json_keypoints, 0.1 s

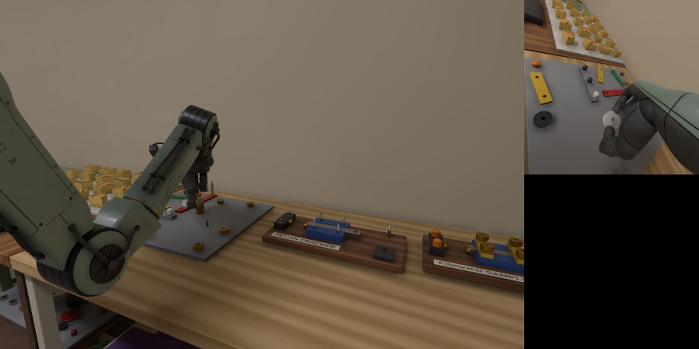R 625 100 72, 0 1 -100, 75 67 0, 18, tips 22 31 129, 23 81 130, 8 54 76, -13 52 68. Base. Camera -17 -432 362, 87 43 -24, 44 -90 0
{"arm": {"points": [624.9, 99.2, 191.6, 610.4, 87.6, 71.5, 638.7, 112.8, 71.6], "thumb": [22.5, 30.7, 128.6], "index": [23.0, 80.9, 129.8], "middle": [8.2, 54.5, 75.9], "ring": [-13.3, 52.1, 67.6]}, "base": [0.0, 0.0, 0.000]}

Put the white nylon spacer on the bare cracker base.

{"arm": {"points": [640.3, 48.5, 191.5, 631.3, 41.5, 71.5, 649.8, 54.8, 71.5], "thumb": [23.2, 37.6, 125.8], "index": [23.9, 72.1, 126.8], "middle": [8.2, 53.6, 76.4], "ring": [-13.3, 52.2, 67.6]}}
